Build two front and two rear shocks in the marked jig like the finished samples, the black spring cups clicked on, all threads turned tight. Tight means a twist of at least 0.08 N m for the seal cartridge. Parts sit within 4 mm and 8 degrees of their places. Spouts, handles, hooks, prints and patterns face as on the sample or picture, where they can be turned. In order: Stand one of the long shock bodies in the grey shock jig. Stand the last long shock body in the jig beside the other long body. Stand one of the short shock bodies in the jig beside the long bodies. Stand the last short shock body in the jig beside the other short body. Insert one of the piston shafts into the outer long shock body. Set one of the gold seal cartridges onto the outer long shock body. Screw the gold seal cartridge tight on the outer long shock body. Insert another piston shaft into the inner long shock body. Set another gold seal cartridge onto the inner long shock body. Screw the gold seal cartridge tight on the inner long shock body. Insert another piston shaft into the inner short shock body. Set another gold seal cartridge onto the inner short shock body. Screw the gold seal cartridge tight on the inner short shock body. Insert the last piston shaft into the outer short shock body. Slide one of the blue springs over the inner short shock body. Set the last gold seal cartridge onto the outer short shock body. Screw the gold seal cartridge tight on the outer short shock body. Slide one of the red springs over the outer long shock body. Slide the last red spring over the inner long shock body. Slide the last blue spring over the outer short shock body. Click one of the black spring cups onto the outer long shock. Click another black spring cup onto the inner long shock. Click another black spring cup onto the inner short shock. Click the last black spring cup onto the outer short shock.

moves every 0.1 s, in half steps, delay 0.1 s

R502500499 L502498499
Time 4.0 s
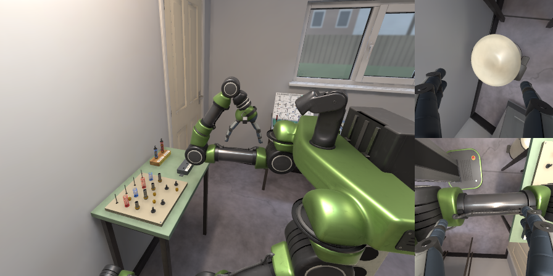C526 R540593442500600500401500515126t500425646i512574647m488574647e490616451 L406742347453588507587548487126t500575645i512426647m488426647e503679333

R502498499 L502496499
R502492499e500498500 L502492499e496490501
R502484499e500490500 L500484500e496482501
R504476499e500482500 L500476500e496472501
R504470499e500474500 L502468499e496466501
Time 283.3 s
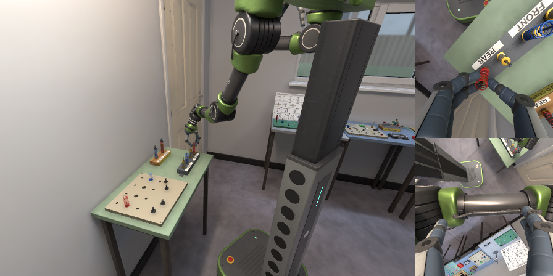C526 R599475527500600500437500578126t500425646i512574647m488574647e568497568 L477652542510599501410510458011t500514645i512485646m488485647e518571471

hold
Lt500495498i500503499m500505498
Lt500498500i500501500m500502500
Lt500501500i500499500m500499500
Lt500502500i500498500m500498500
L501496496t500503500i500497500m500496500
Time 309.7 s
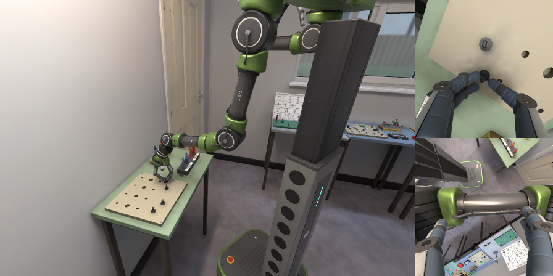C526 R599475527500600500437500578126t500425646i512574647m488574647e568497568 L443668469511599503403512478014t500516645i512485647m488485646e525585430

Lt500496500i500505500m500504500
Lt500496500i500505500m500504500
L502500499t500496500i500505500m500504500
Lt500501500i500500499m500504500
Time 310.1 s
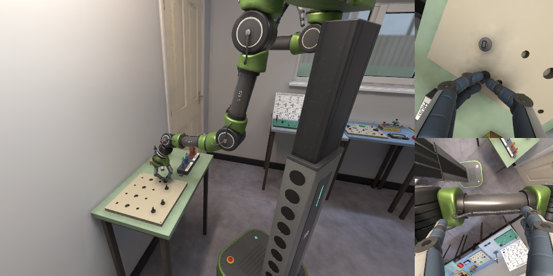C526 R599475527500600500437500578126t500425646i512574647m488574647e568497568 L443669469511599503403511478004t500511645i512490647m488489646e525585430

Li500500499m500504500
Lt500499499i500503499m500499500
Lt500495498i500506498m500501499
hold
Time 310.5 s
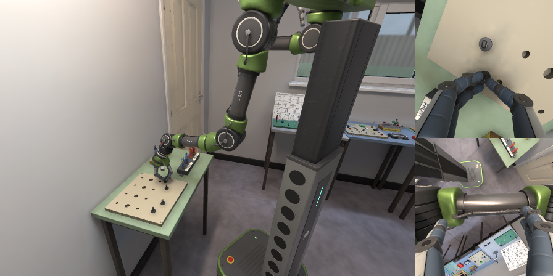C526 R599475527500600500437500578126t500425646i512574647m488574647e568497568 L443669469511599503403511478002t500512645i512491647m488493646e525585430

Lt500495499
hold
hold
hold
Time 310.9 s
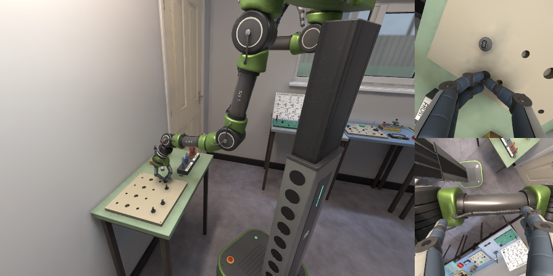C526 R599475527500600500437500578126t500425646i512574647m488574647e568497568 L443669469511599503403511478000t500510645i512491647m488493646e525585430

L502482499
L505462503
L513434523500496500500
L524416547500494500500
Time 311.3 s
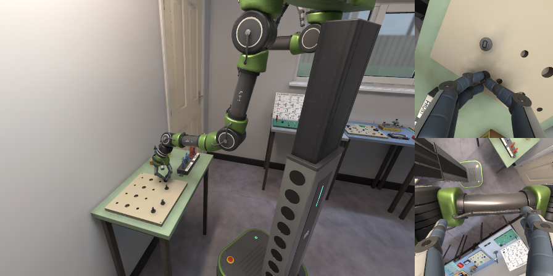C526 R599475527500600500437500578126t500425646i512574647m488574647e568497568 L443667469511599503403511478000t500509645i512491647m488493646e526585430

L535412573500490500500
L545420591500490500500
L548434605500490500500
L553444612500490500500
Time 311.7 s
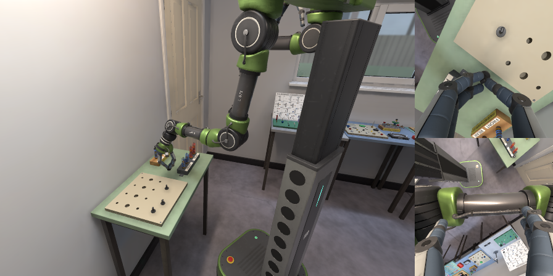C526 R599475527500600500437500578126t500425646i512574647m488574647e568497568 L448653480510599503404511474000t500509645i512491647m488494646e527585431

L554452616499490498500
L554458616499490498500
L554462618499490498500
L556466617500490500500
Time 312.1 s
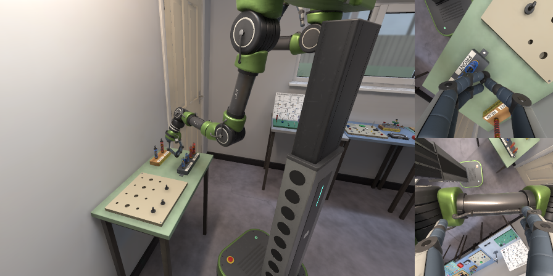C526 R599475527500600500437500578126t500425646i512574647m488574647e568497568 L457644500510599503406511468000t500509645i512491647m488494646e524584438

L557470619502490499500
L557474619502490499500
L555478620502490499500
L553482614500490500500
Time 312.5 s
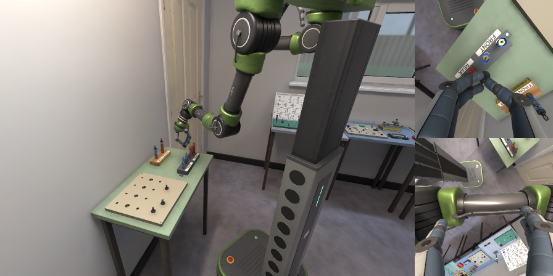C526 R599475527500600500437500578126t500425646i512574647m488574647e568497568 L466639521510599504408511462000t500509645i512491647m488494646e521580451

L547488601500492500500
L541494584499494498500
L529500558
L519504536502496499500
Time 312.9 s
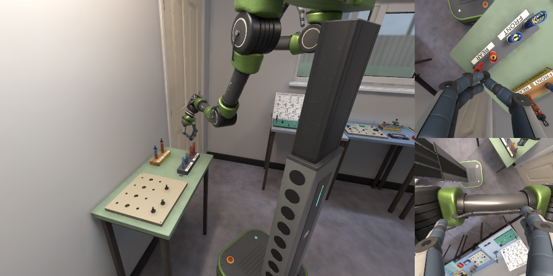C526 R599475527500600500437500578126t500425646i512574647m488574647e568497568 L474637538509599504410510458000t500509645i512491647m488494646e519574465

hold
L503502503
hold
hold
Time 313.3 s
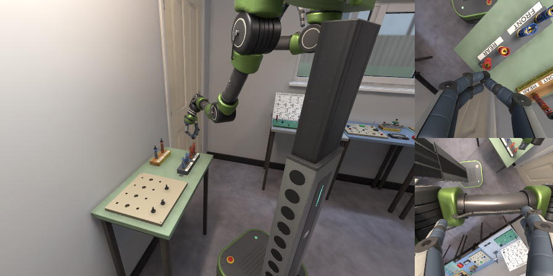C526 R599475527500600500437500578126t500425646i512574647m488574647e568497568 L477637545510599505411511456000t500509645i512491647m488494646e519571470

hold
hold
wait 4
L504504493499500498500
L505510488499500496500
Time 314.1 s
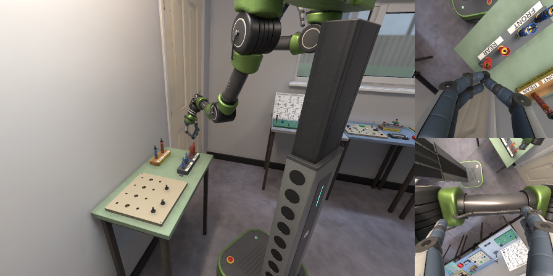C526 R599475527500600500437500578126t500425646i512574647m488574647e568497568 L477637545510599505411511456000t500509645i512491647m488494646e519571470

L504516484
L504516484501498496500
L503514489
L502514493
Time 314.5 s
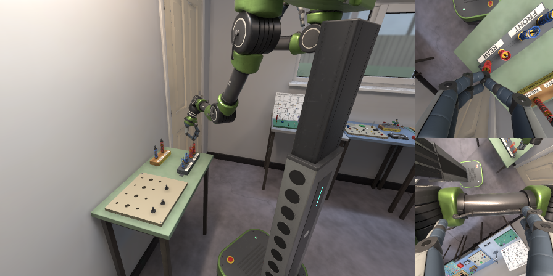C526 R599475527500600500437500578126t500425646i512574647m488574647e568497568 L477640543512599505411513455000t500509645i512491647m488494646e519572469

L501512496
L499512498
L499508498
L501508498
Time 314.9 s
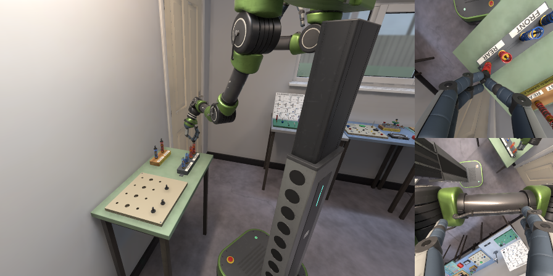C526 R599475527500600500437500578126t500425646i512574647m488574647e568497568 L477642543513599505412513455000t500509645i512491647m488494646e519572468

hold
L501502498
hold
hold
L501504498
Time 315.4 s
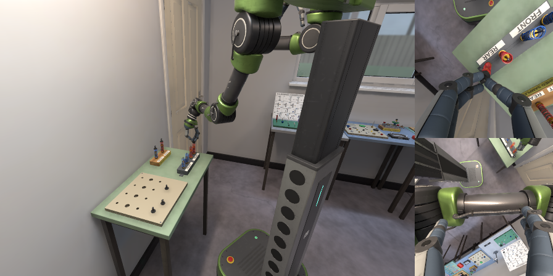C526 R599475527500600500437500578126t500425646i512574647m488574647e568497568 L477644543513599505412513455000t500509645i512491647m488494646e519572469

L501512498
L501516498
L499516498
L499514498
